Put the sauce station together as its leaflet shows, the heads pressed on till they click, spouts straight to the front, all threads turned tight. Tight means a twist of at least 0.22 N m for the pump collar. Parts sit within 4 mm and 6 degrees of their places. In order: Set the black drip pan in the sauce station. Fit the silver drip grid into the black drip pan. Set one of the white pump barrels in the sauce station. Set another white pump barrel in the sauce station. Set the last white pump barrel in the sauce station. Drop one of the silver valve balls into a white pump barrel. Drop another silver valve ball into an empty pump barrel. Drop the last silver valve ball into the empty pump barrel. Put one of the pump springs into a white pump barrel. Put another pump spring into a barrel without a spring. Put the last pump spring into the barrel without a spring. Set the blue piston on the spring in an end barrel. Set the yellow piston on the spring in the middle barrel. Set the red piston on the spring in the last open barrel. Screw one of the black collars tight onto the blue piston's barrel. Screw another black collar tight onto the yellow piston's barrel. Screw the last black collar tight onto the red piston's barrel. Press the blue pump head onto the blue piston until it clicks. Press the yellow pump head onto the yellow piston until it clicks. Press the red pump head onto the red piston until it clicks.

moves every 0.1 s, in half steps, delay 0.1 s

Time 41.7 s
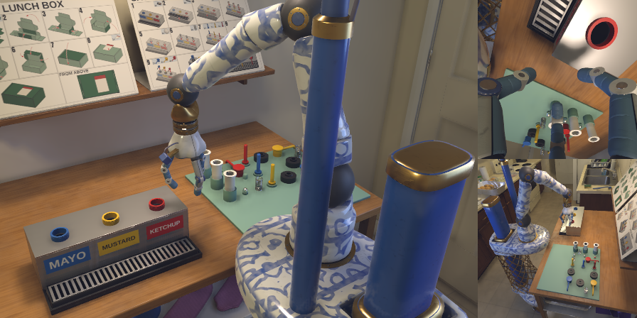C528 R474655510503600502448500585061t500461647i533519647m466519647e534547482

R554504591498500501500t500505499i491495498m509495498
R554504591t500502500i499499500m501499500
R553504590501500502500t500505499i494497498m506497498
R553504590499500503500t500500501i503502501m497501501
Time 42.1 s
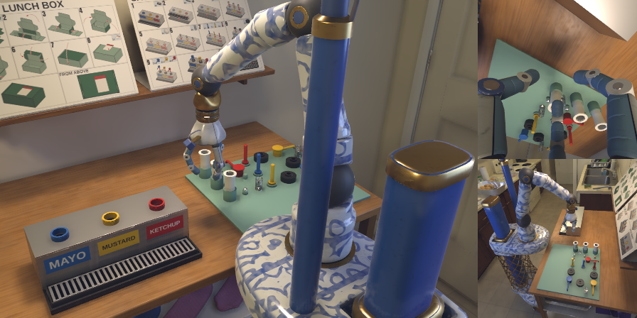C528 R486656529501600500448500585052t500464646i529517646m471517646e538547487

R552506588
R546512575m497502501
R535516559t500499500
R522516536
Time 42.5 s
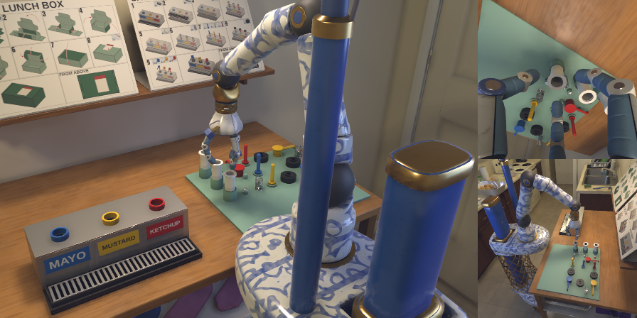C528 R496658546500600499447501585055t500464647i531518647m469518647e540549494

R512518518
hold
R500504500
hold
